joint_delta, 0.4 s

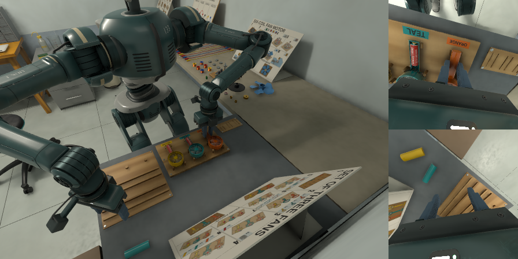R joints 100 73 -110 103 -90 79 -93, 425 -388 93, 0 0 -100, -83 -55 0, 67. L joints 86 27 -109 116 -102 73 -103, 343 63 23, 0 0 -100, 26 97 -1, 19. Torso joints 383. Base. Camera 730 -356 592, -54 48 -69, 67 74 -2

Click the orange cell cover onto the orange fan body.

R500500500500500500500462 L500500500500500500500515 B500500500
